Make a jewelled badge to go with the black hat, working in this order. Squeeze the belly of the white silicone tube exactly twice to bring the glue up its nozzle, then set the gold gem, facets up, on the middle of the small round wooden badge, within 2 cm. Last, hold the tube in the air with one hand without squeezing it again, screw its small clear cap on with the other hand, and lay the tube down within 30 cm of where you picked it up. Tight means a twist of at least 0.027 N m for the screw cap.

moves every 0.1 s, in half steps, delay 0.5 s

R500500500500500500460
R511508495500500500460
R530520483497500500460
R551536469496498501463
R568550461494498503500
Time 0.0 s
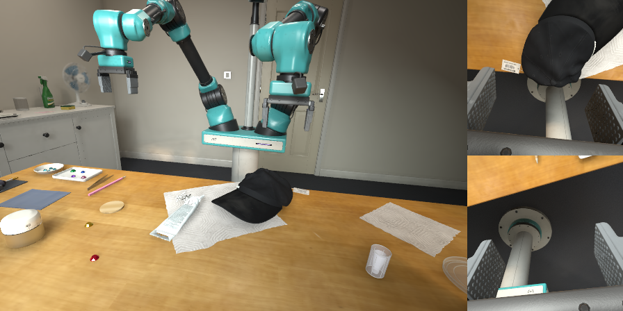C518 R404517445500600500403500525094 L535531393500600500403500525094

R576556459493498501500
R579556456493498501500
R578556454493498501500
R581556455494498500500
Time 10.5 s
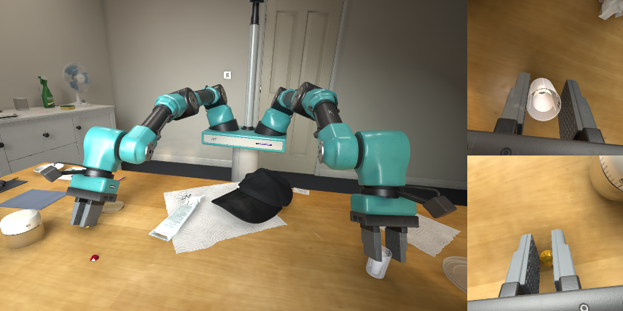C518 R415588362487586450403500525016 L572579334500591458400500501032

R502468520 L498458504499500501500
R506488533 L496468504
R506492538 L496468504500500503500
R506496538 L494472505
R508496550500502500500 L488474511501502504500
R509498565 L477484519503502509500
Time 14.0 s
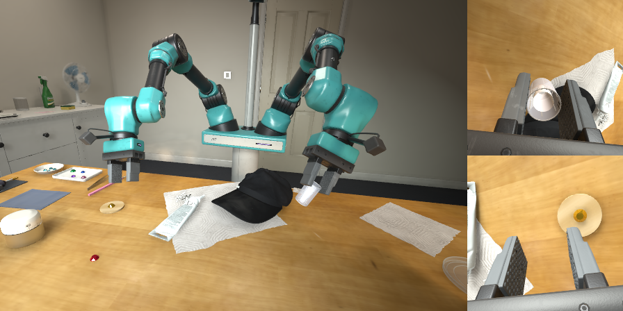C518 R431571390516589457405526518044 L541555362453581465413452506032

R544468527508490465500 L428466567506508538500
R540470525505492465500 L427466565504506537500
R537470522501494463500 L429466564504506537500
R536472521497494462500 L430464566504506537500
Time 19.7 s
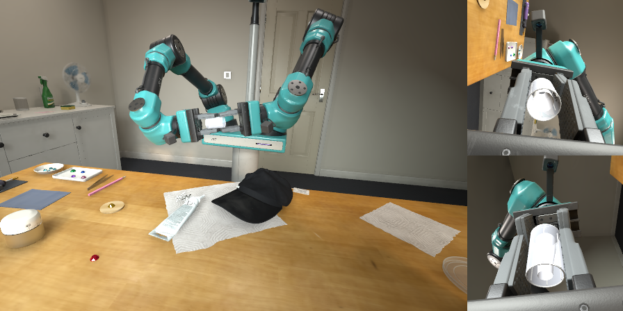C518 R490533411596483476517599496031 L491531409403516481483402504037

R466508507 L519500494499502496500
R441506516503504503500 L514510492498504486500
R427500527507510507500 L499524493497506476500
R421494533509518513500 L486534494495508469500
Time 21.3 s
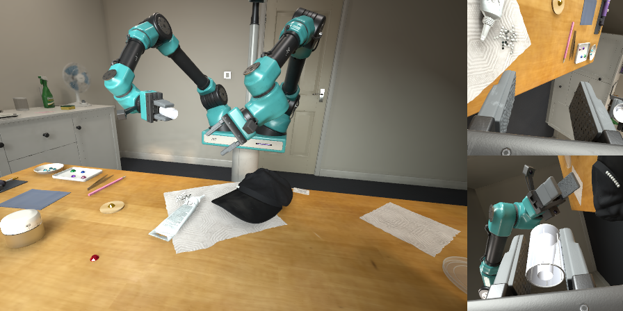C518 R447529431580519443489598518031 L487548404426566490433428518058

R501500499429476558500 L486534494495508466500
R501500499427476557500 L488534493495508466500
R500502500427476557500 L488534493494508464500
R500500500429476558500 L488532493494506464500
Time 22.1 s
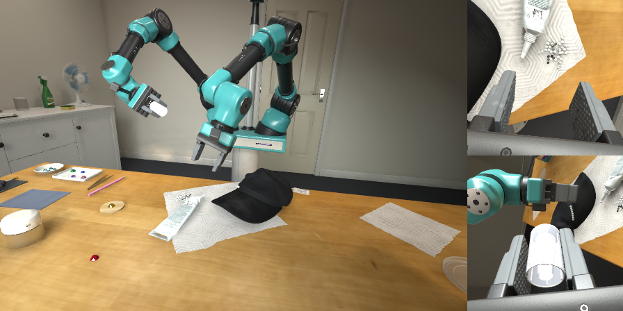C518 R441528434575526439445575464031 L481562401464593490410469531058

R500500500426476558500
R500500500445482543500
R500500500475492520500 L501502499
R500500500494498505500
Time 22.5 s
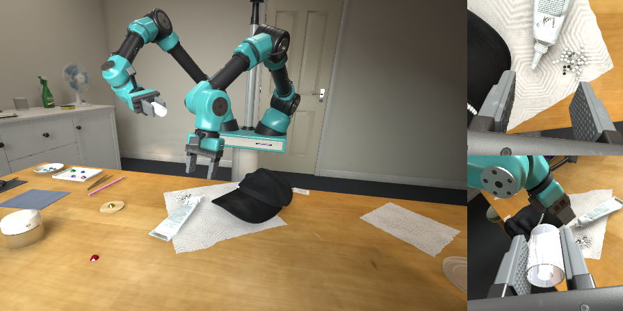C518 R441528434575526439434516426031 L478569399488599488407493537058

hold
hold
R500500500500500500500 L495512486503502500500
L488524467504502499500
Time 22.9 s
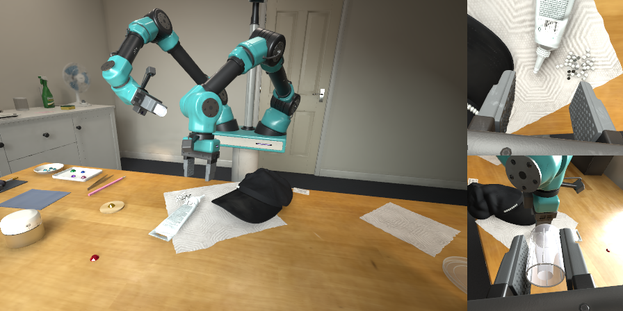C518 R441528434575526439454453424031 L478570399495599487407500537058

L483536450507500496500
L481540444507500496500
L484544457506500497500
L491540473
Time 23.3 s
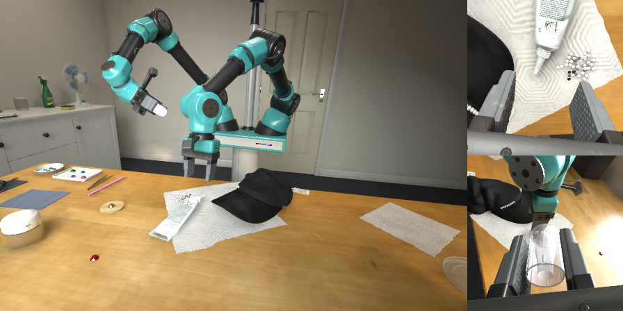C518 R441528434575526439456450425031 L478570398495599487407500538058

L496538487
L499534496500500500500
L499526499
L500520500
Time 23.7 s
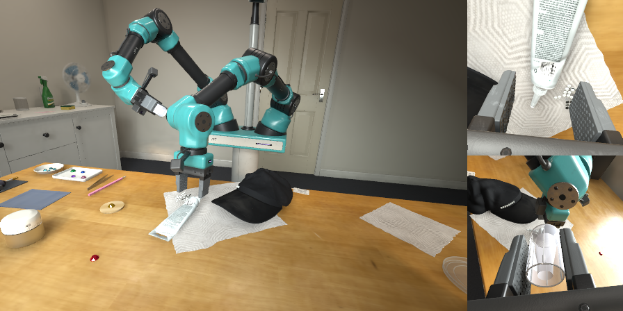C518 R441528434575526439456450425031 L474580387497600493408500538058

L500510500
hold
L500500500
hold
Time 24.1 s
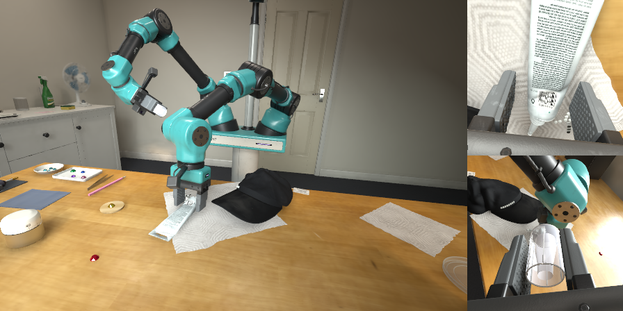C518 R441528434575526439456450425031 L473586385497600493408500538058

R500500500500500500496 L500500500500500500496
hold
L500500500500500500496
L500500500500500500496
hold
L500500500500500500496
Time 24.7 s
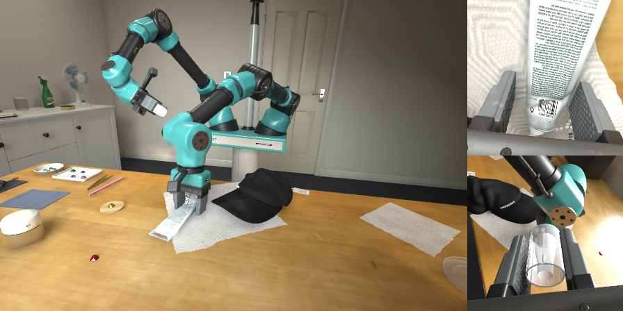C518 R441528434575526439456450425031 L473588385497600493408500538057

hold
L500500500500500500496
hold
L500500500500500500496
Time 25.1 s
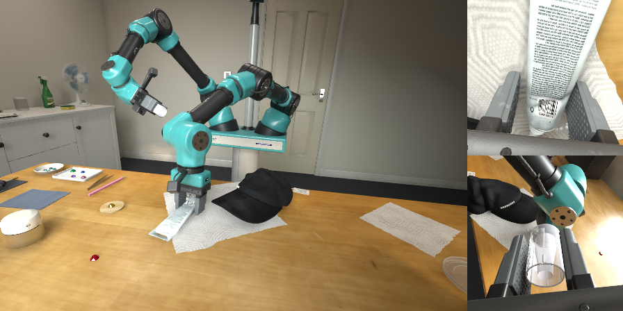C518 R441528434575526439456450425031 L473588385497600493408500538050

hold
L500500500500500500496
L500496500
L500474503
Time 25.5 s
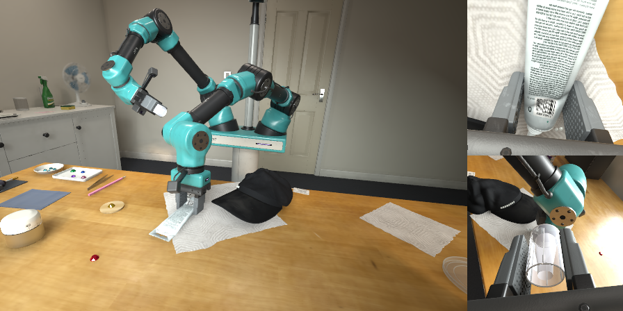C518 R441528434575526439456450425031 L473588385497600493408500538042

L501450504500498500500
L504430507501494501500
L505426511503488500500
L507440513506480500500
L505462514507470502500
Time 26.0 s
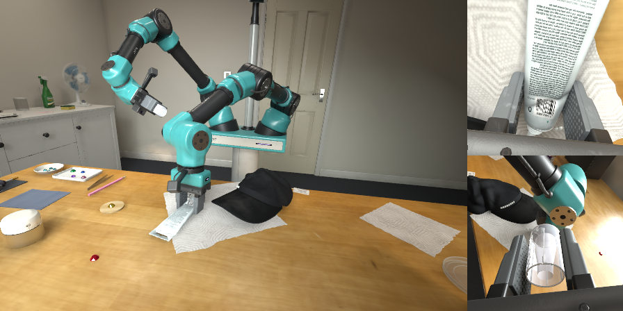C518 R441528434575526439456450425031 L473588385497600493408500538042

L504472516507466502500
L502474517507464502500
L504474516508464500500
L504474516508464500500
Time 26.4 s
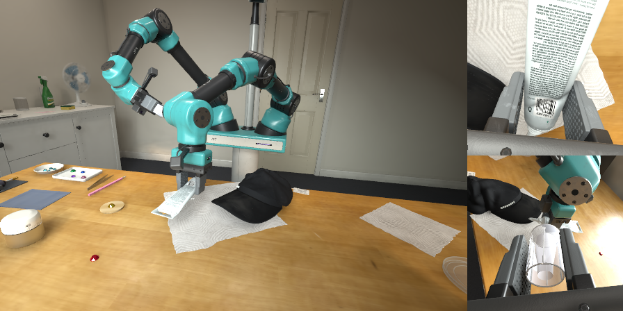C518 R440528434575526439456450425031 L474572388498600495404499529042

L504474516507464502500
L504472516507464502500
L504474516507464502500
R501500499 L505474517507462502500
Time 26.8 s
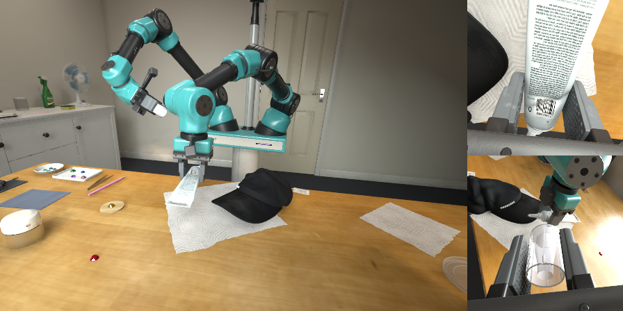C518 R441528434575526439456450425031 L475567391497600499400497506042

R512506489 L505474514506464500500
R528512477 L504474516508464500500
R544518465 L504474516508464500500
R552520456 L505474514507464502500
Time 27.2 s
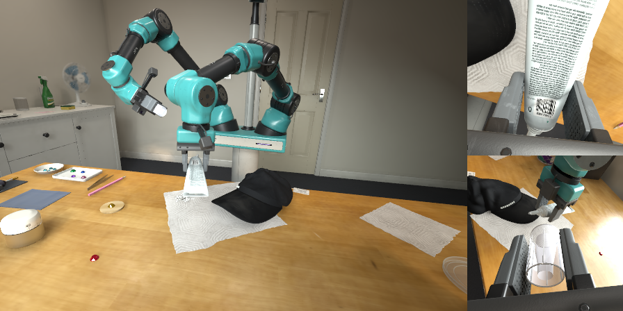C518 R441528434575526439456450425031 L476560395496600504403497474042

R552524454 L504474516507464502500
R554522455 L504472516507464502500
R548520461 L504474516507464502500
R539518469 L504474516507464502500
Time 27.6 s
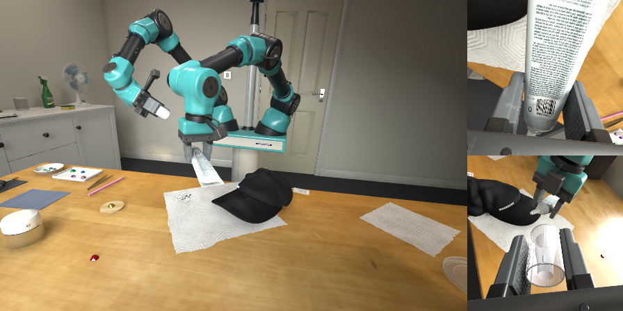C518 R446530429575526439456450425031 L477554398494599508414499448042

R528512477 L502474514508464500500
R520508484 L502474514507466502500
L501484510504480502500
R501502499
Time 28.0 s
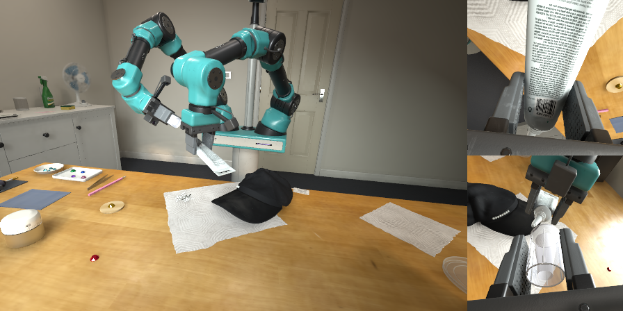C518 R458535419575526439456450425031 L478549402490599511432501427042

hold
hold
R507500499
R513500496
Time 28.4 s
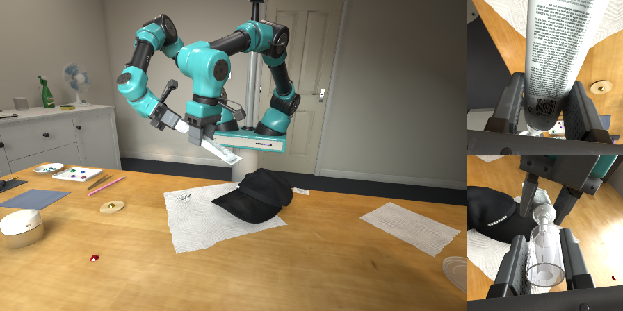C518 R462537416575526439456450425031 L478544405486598513450504413042

R519502491
R522504485
R520506484
R516506485
R513506488
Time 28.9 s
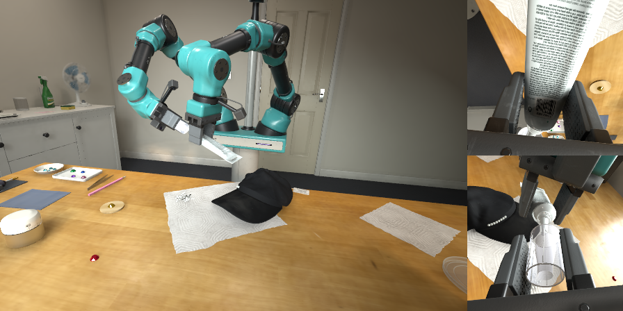C518 R463538416575526439456450425031 L478544405486598513450505413042

R512504492
R509502495
R507502493
hold
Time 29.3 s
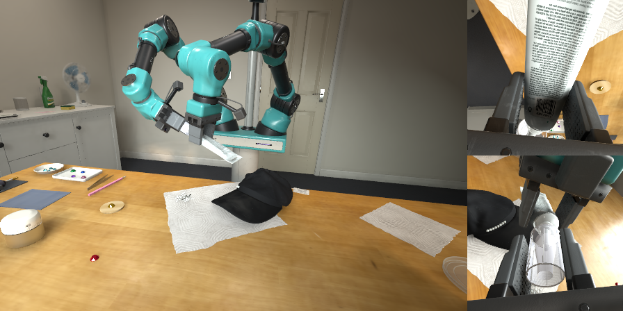C518 R467538413575526439456450425031 L478544405486598513450504413042

hold
hold
R501500499533512474500 L500498500500500500505
R501500499565522447500
